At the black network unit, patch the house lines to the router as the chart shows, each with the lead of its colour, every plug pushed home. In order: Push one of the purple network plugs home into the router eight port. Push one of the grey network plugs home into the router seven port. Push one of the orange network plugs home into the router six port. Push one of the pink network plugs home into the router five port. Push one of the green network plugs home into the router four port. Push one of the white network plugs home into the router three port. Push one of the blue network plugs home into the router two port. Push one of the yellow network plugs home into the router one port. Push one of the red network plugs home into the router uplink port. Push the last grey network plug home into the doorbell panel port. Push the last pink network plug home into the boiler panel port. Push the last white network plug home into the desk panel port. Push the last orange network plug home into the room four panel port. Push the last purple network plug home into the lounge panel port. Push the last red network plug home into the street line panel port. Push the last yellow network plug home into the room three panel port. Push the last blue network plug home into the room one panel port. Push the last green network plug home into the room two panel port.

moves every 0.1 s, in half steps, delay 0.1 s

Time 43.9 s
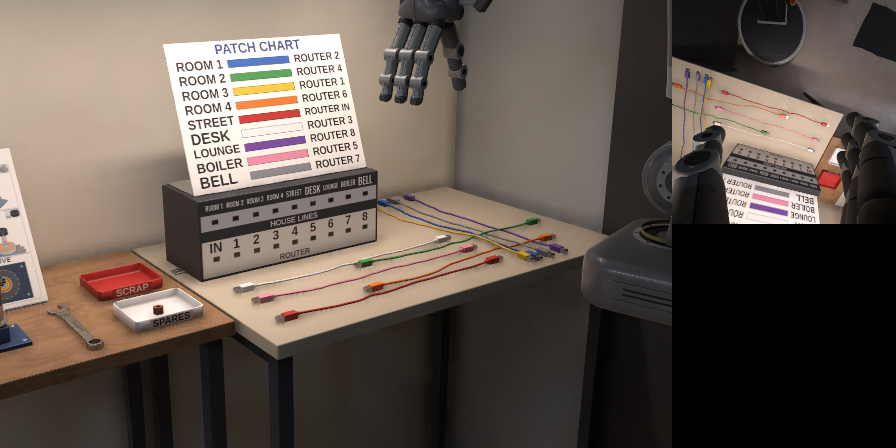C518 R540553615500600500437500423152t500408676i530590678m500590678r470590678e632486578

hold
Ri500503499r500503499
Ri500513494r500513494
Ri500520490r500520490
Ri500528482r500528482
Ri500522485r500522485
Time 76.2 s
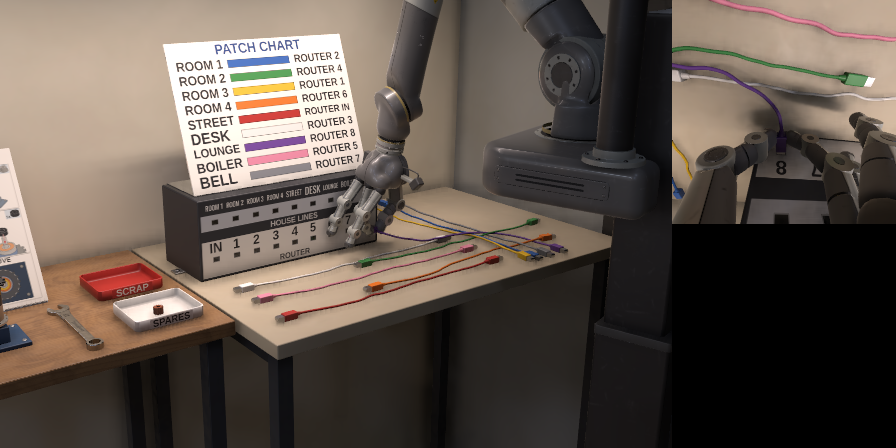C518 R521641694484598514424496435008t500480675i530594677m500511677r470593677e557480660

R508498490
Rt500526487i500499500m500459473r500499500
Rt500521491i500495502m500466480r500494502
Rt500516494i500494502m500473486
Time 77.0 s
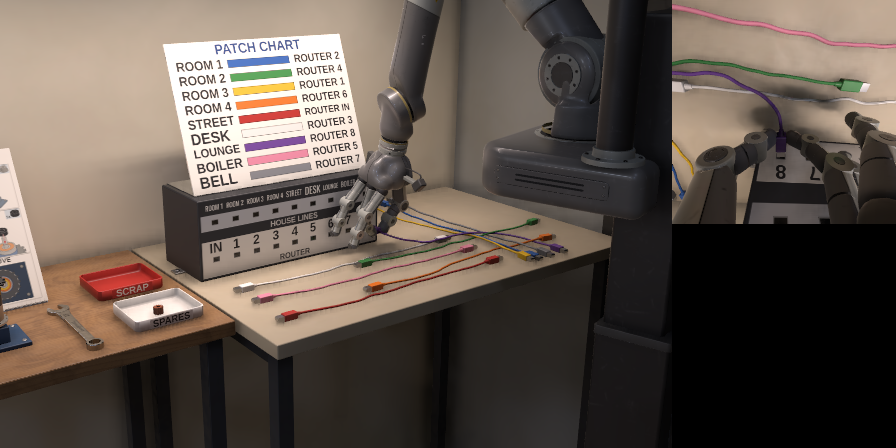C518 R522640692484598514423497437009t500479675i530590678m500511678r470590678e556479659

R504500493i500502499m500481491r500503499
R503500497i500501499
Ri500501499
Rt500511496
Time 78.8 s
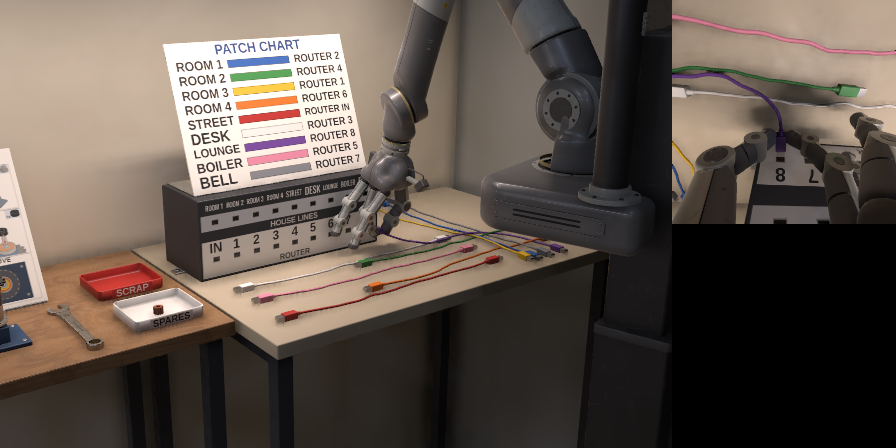C518 R523640690484598514422496437009t500479675i530595676m500511678r470594677e562483648

Re517518470
Re517520470
Re517520470
Re518520472
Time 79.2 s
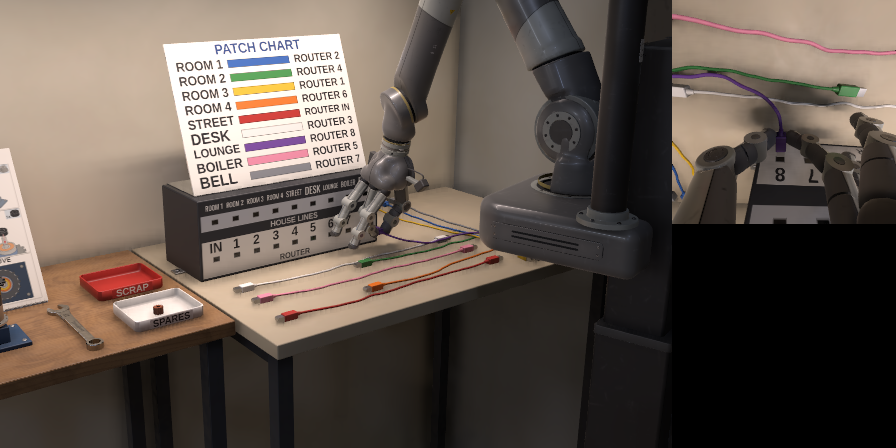C518 R523640690484598514423496437009t500479675i530595676m500511678r470594677e566487642

Re518522472
Re517522474
Re515520480
Re512516483
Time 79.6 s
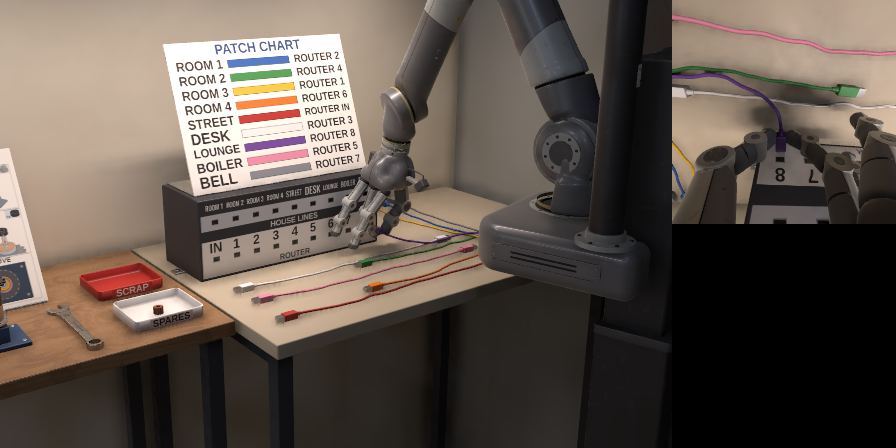C518 R523640690484598514422496437009t500479675i530595676m500511678r470594677e570492636

R500502500e508514488
Re507512492
hold
hold
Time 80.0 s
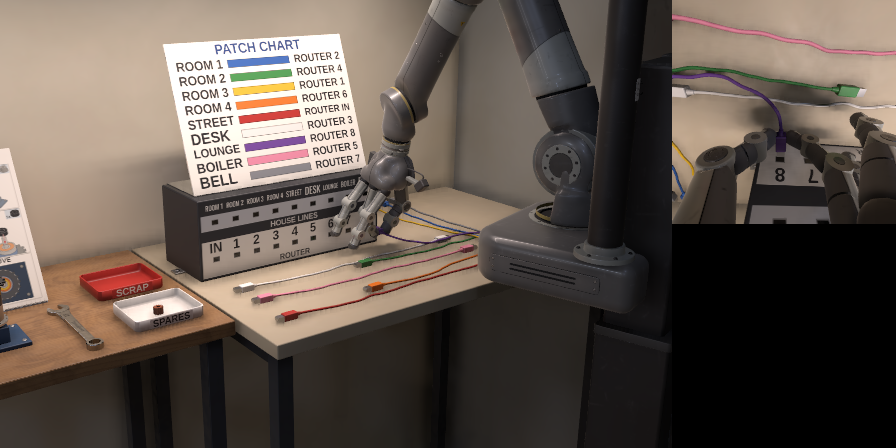C518 R523640690484598514423496437009t500479675i530595676m500511678r470594677e572495632

hold
hold
hold
hold
R499502504496498499500
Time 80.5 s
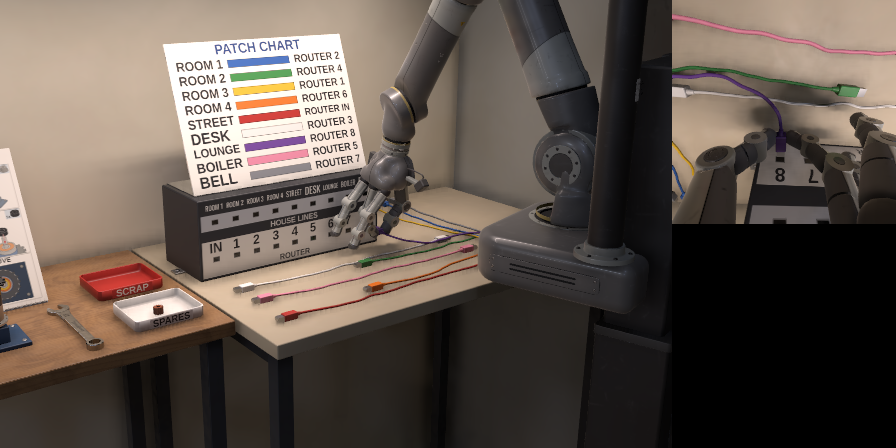C518 R523640690484598514422496437009t500479675i530595676m500511678r470594677e572495632

R496502507492496497500
R495502509491496497500
R495500509493496496500
R496500507
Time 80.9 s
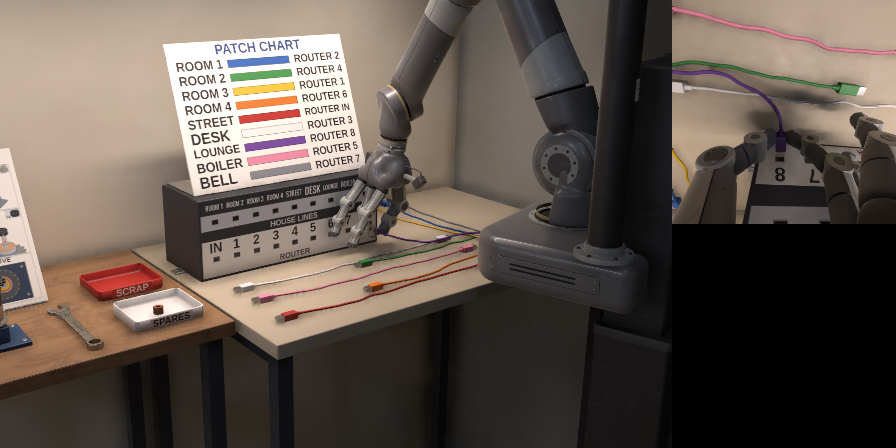C518 R522640692486599509424495435009t500479675i530595676m500511678r470594677e571496635

R496500507498500499500
R496500507
R496500507
R496500505
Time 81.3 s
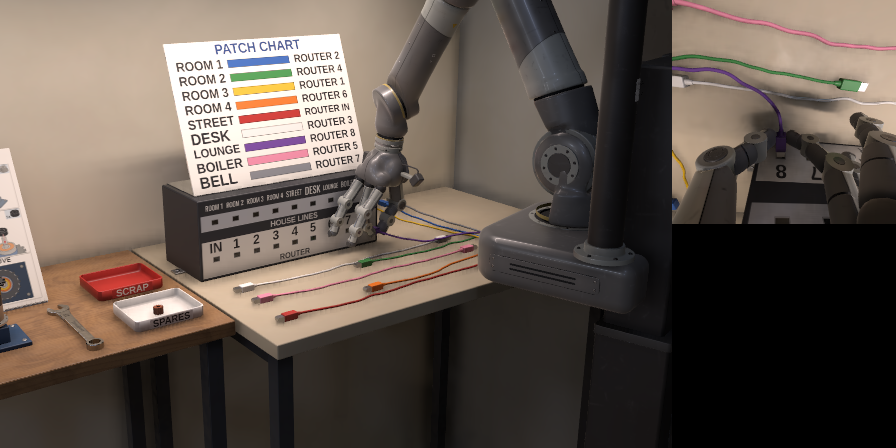C518 R521640693487599507424494435009t500479675i530595676m500511678r470594677e570497637

R496500505
R496500505502498501500
R497502508503496503500t500514495m500478490
R497502508505496504500t500512495i500499500m500481491
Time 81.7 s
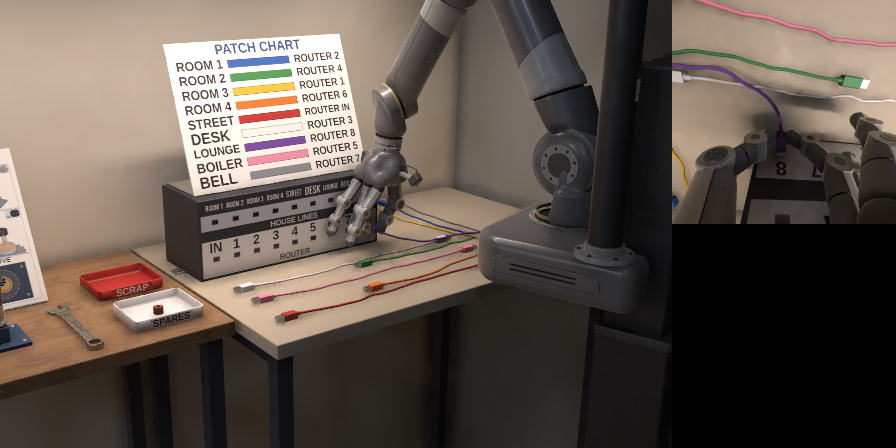C518 R521640694486599508425495434009t500479675i530595676m500511678r470594677e570498637

R496500507506496502500t500514495m500478490
R500500500500500500500t500517493m500473486
R500500500498502499500t500519492i500501500m500471484
hold
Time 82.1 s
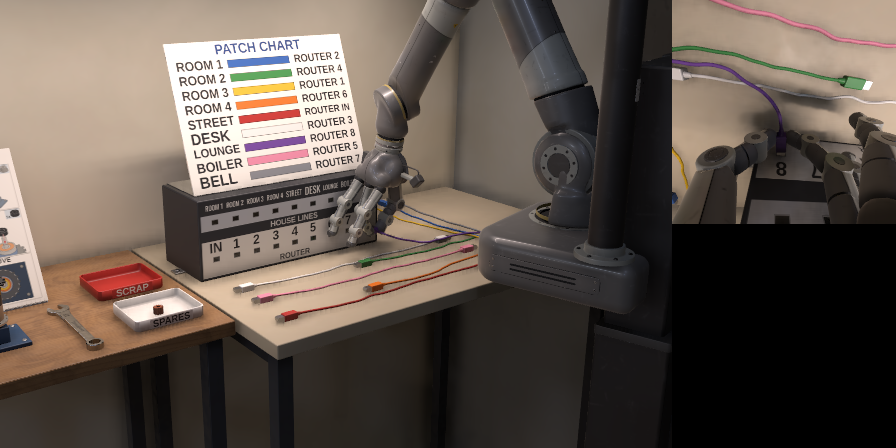C518 R521641694485598509426495433009t500479675i530594677m500511678r470594677e570497637

Rt500518492
hold
R499500502
Rt500521491m500468482
R497498501t500523490m500464479
R499498504t500524489m500463477
R497498508502496501500
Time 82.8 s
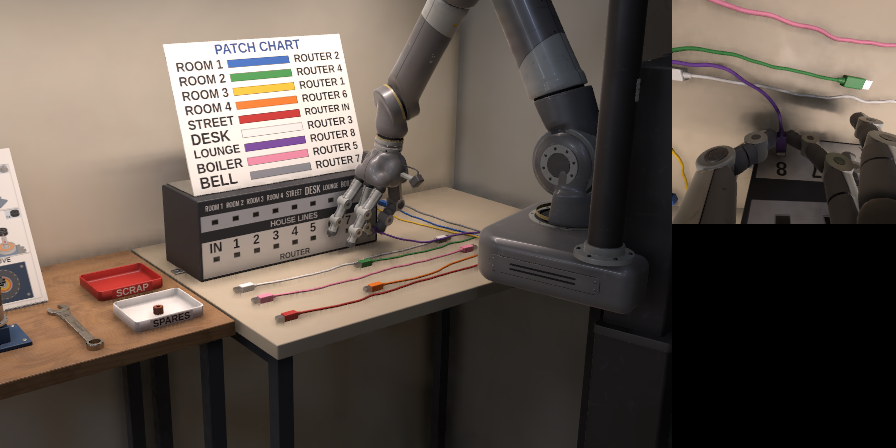C518 R521641694485599509426495433008t500479675i530595677m500511678r470594677e570497637

R499500510503490503500
R499498510503492503500
R497498509
hold
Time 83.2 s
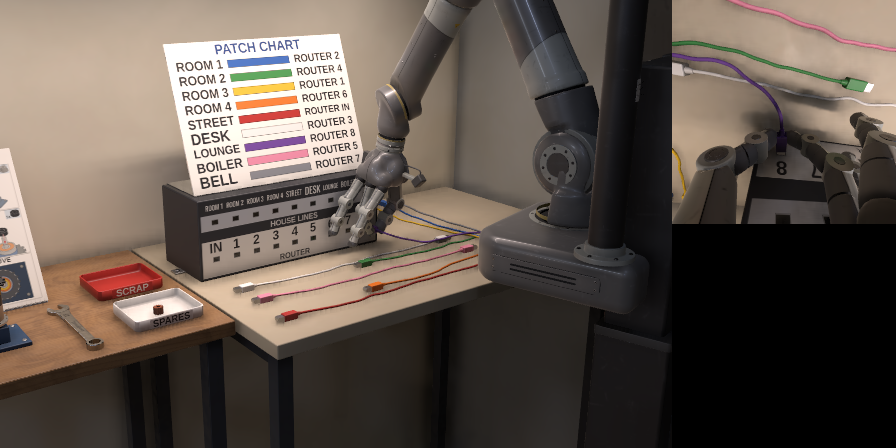C518 R521640695484598509429495430008t500480675i530595677m500511678r470594677e571497638

hold
R499500502500500500500
hold
hold
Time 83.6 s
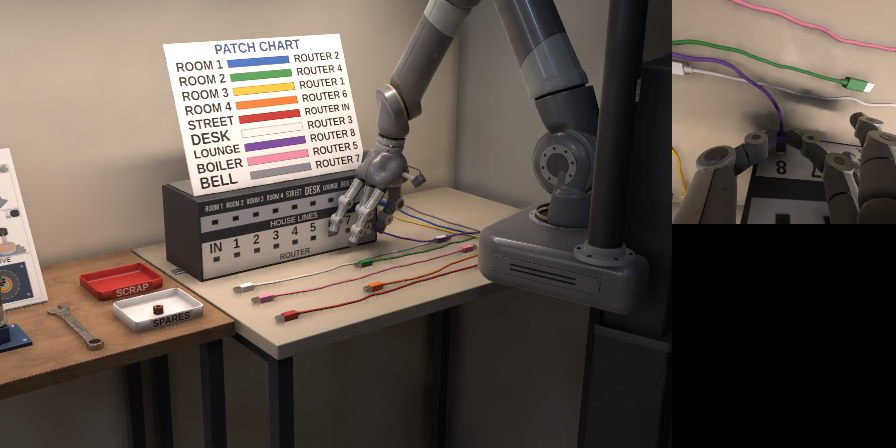C518 R521640695484598509429494430008t500480675i530595677m500511678r470594677e571497638

hold
hold
R500500500500500500500
hold
hold
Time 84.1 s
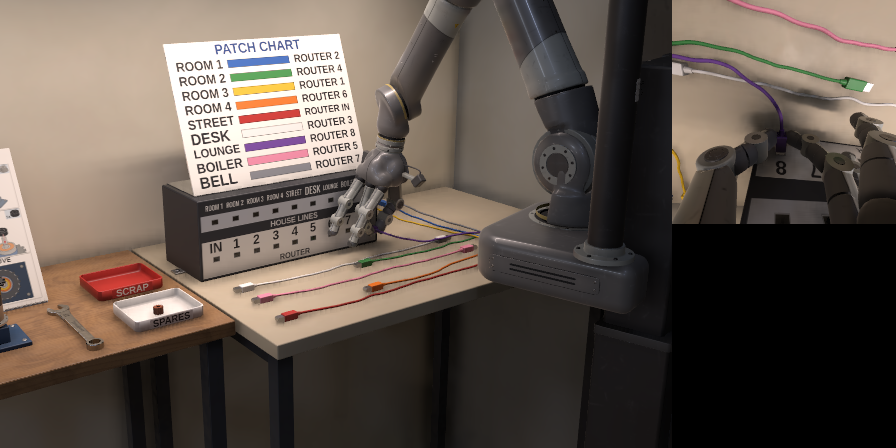C518 R521640694484598508429494430008t500480675i530595677m500511678r470594677e571497638

hold
R501500504504498501500t500516494m500474487
R499498508506498502500t500504499m500493498
R499498508506500502500t500499500m500501500
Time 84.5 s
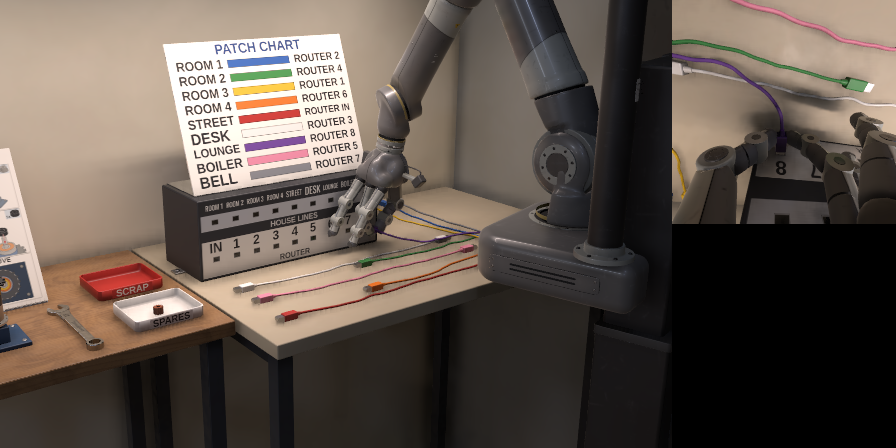C518 R521640695483598510429495430008t500480675i530595677m500512678r470594677e572497638

R500500506t500497500m500502500
R503500497502504501500t500496500m500502499
R506500487502508501500t500494500i500504498m500504499r500504498
R508500484500508500500t500496500i500516491m500508499r500516491
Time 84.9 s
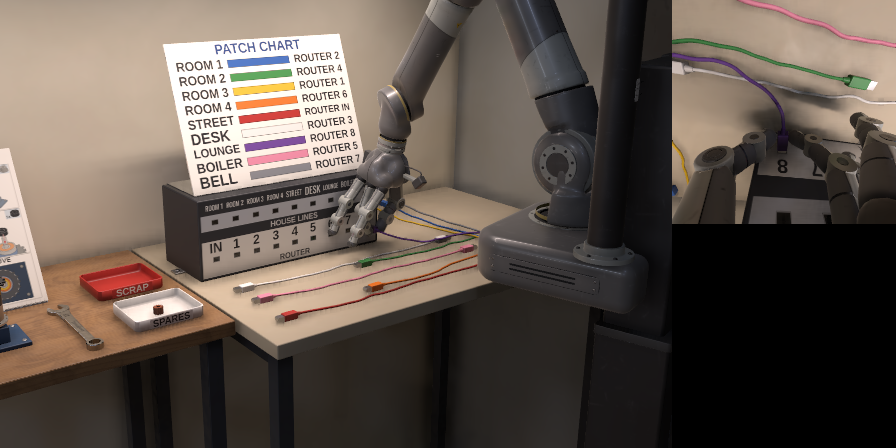C518 R521640695483598512427496431016t500477675i530595677m500516678r470594677e572497637

R508500484501508498500t500499501i500522486r500517491
R507500485501508498500t500501501i500522486m500505500r500516490
R505500485500508500500t500503500i500518487m500496500r500519486
R505500491t500505500m500496500
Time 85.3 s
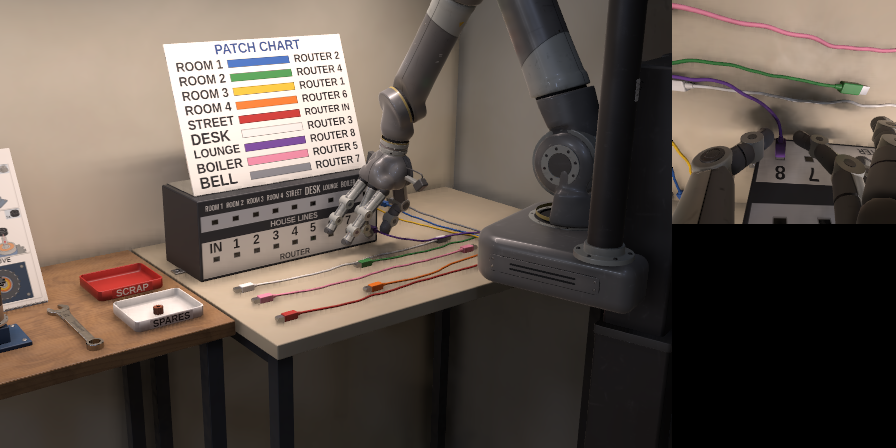C518 R523640691484598514423496436025t500475676i530618663m500523678r470612667e572495634

R503500497t500505500m500496500
R500500500m500496500
Rt500504500m500496500
R497500501t500505500m500496500
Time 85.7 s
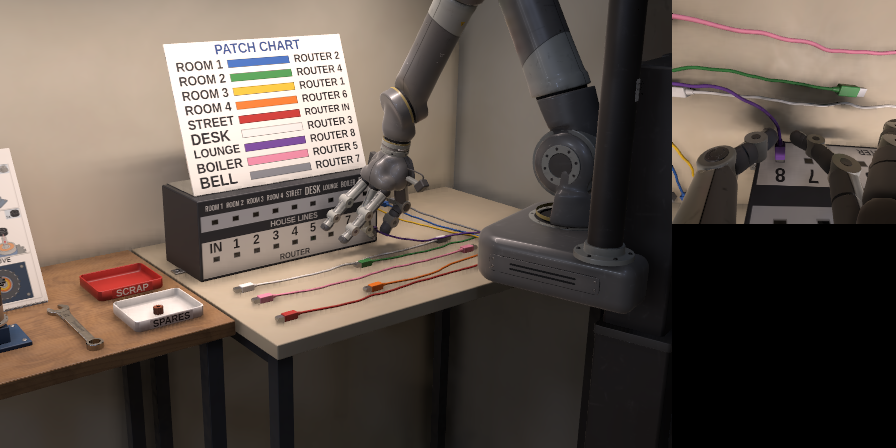C518 R523640690484598514423496437015t500479676i530625657m500517678r470624657e572495633

R497500503m500496500
R495500509t500505500m500496500
R492500512t500505500m500496500
R489500513t500499500m500495500
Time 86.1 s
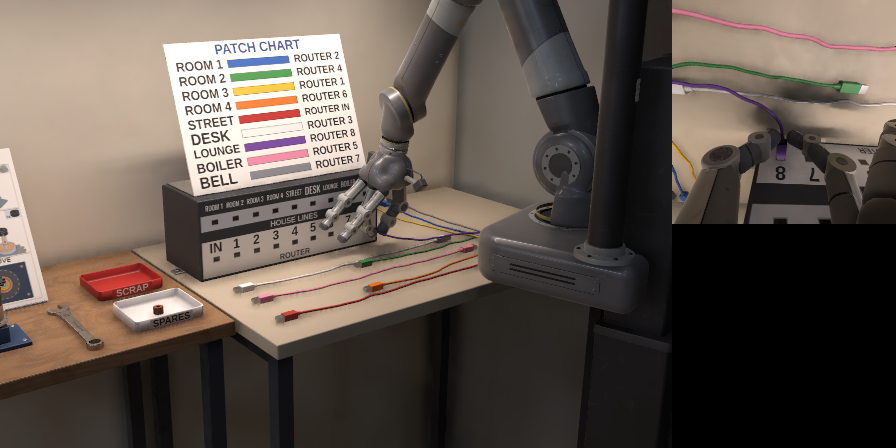C518 R522640692484598514422496437006t500484676i530625657m500513678r470624657e572495633

R486500516500500500500t500505498m500493497r500500501
R482498521t500517492i500497503m500476488r500496504
R484500522t500529486i500493506m500460476r500493506
R488500517t500532483i500491508m500456472r500493506
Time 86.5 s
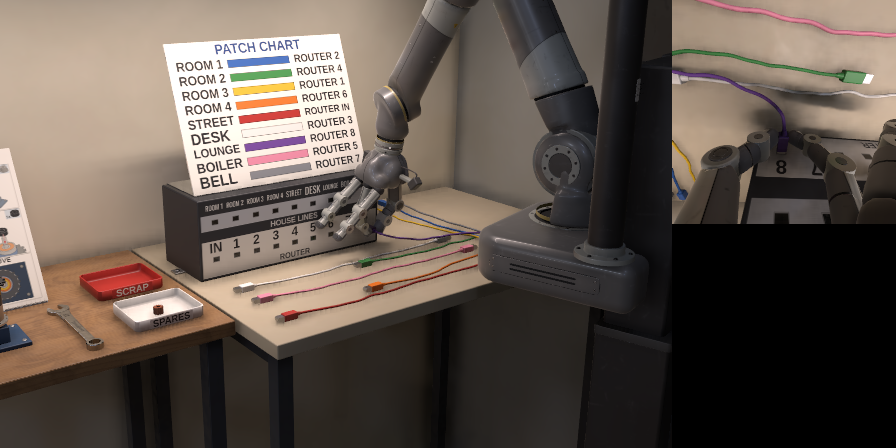C518 R520640695484598513422496437009t500482676i530624658m500514679r470624658e570497635

R489498515t500531484i500492507r500493506
R489498515i500492506r500492506
R492498512i500492506r500492506
R501498498i500494504
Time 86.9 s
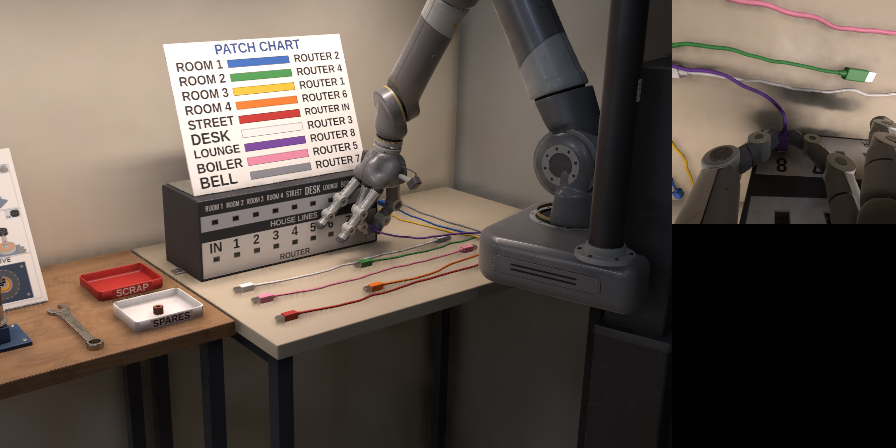C518 R520640695484598513424496435008t500483676i530613667m500514678r470622659e570497637

R512498483i500495504r500492506
R515500480i500497502r500492506
R513500479i500498501r500492506
R506498489i500499500r500492505
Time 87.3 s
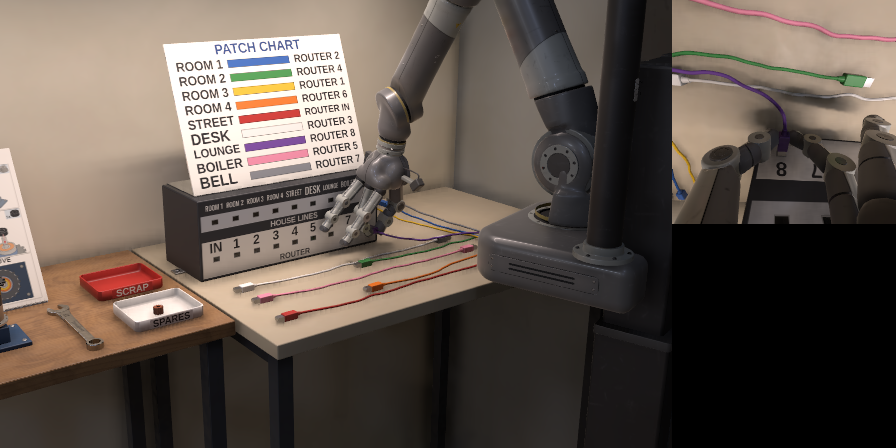C518 R521641693484598514423496436008t500483676i530607671m500514678r470614665e571496635

Rt500526488i500501499m500462479r500492505
Rt500521491i500501499m500469485r500492505
Rt500515494i500503498m500477490r500492505
Rt500517493i500505497m500475488r500492505
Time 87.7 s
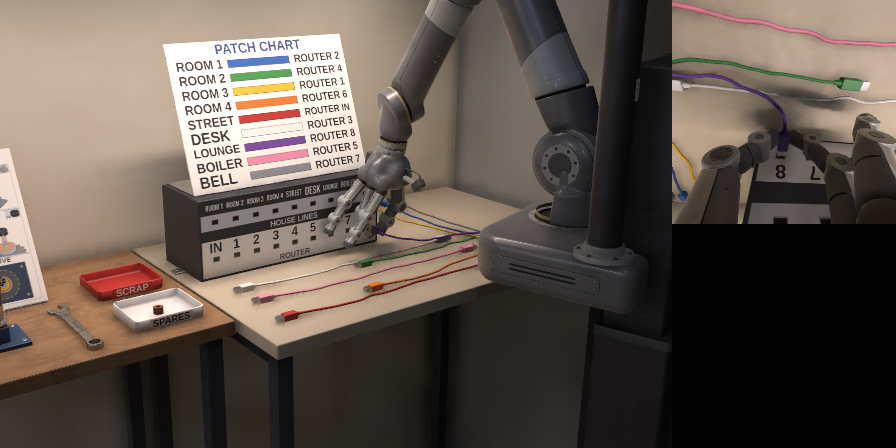C518 R522640692484598514423496437008t500483676i530601675m500514679r470605671e571496634

R499500502m500474487r500491504
R496498505t500518493i500507496m500473487r500494503
R492498510
R491500514
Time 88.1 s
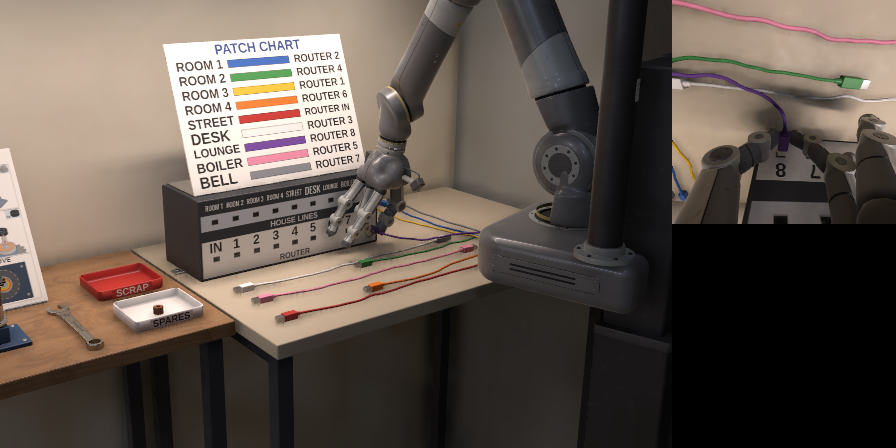C518 R521640693484598514422496437009t500483676i530605672m500515679r470596676e571496634

R488502517
R485500520t500521490m500469483r500498501
R482500523t500525488m500464480
R481500525t500528486m500460476
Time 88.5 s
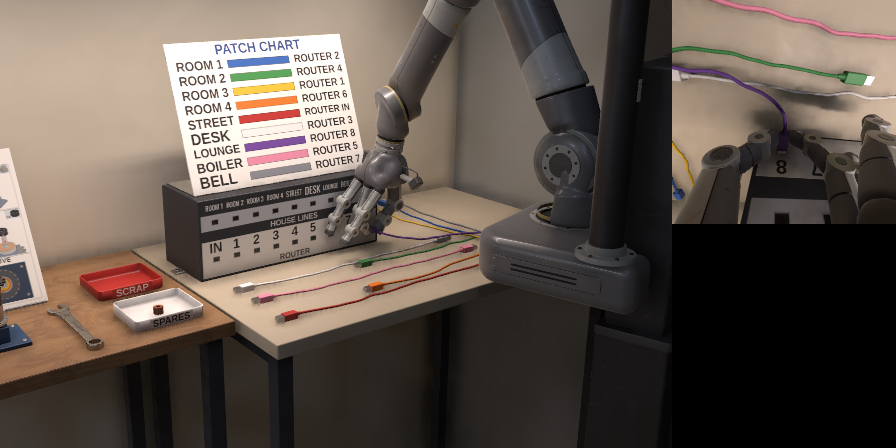C518 R520640695484598512424496435008t500483676i530607671m500514679r470597676e570497636

R482498523t500531484m500456472
R483498520t500533482m500452469
R496498501t500535480m500451466
R508498484
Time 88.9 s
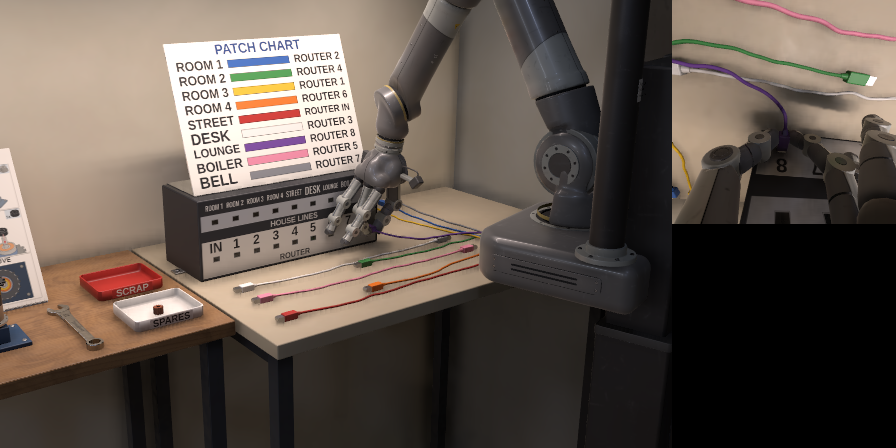C518 R520640695483598512426496433008t500483676i530607671m500514679r470597676e571497638

R511500480
R510500482
hold
Rt500530485m500456473r500498501
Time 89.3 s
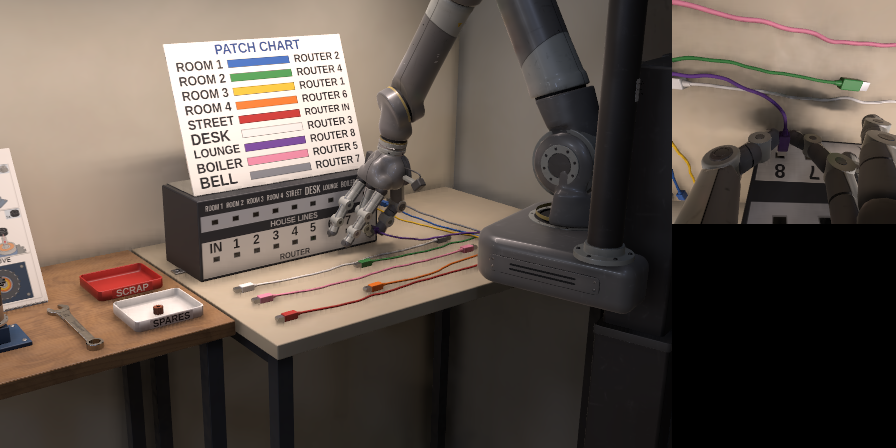C518 R522640692484598514423496436007t500484676i530607671m500514679r470595676e572496635

Rt500524488i500497502m500463479r500495502
Rt500519492m500470485
Rt500517493i500498501m500473487r500497501
R498500506i500501499r500500499
